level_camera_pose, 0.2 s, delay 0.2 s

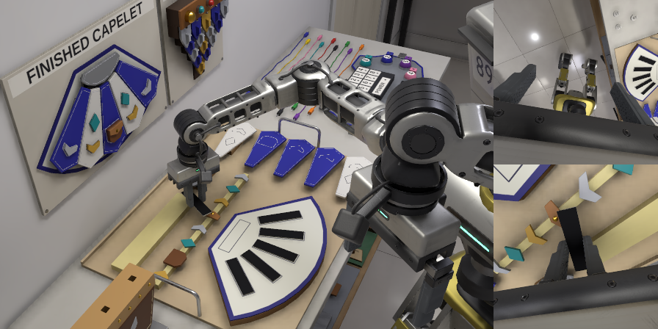R -124 918 1007, -1 100 1, -81 0 -59, 23. L 153 500 421, 0 100 0, -48 0 88, 110. Base. Camera 1800, 0 63 78, 100 0 0
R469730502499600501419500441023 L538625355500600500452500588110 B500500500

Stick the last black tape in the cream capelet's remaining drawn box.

R483730488499600501400499506010
